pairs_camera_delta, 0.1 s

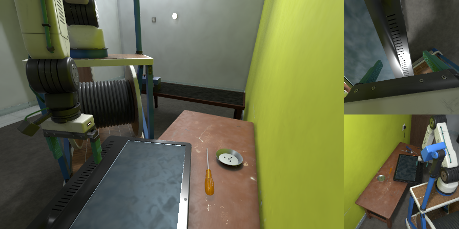R -263 116 459, -2 91 42, -99 -8 11, 110. Camera 426, 2 -91 -42

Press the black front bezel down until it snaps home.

position x=-17 y=-32 z=-12 rotation rx=+0.1 ry=+0.1 rz=+0.1
